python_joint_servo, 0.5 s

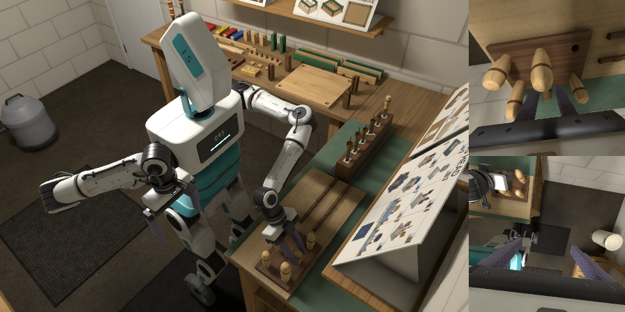R joints -4 118 43 115 133 -107 43, 290 -325 346, 0 0 -100, 1 -100 0, 128. L joints 99 -4 -111 84 -110 70 -85, 534 -77 68, 50 1 -87, -1 100 0, 41. Torso joints 384. Base. Camera 855 -605 1182, -52 48 -71, 75 65 -10
right.servo_j([-0.075, 2.051, 0.749, 2.010, 2.319, -1.875, 0.758])
right.gripper.move(0.128)
left.servo_j([1.726, -0.069, -1.929, 1.461, -1.923, 1.229, -1.478])
left.gripper.move(0.041)
torso.move(0.384)
base.move(0.000, 0.000, 0.000)

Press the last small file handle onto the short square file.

left.servo_j([1.713, -0.070, -1.939, 1.448, -1.934, 1.212, -1.490])
left.gripper.move(0.001)
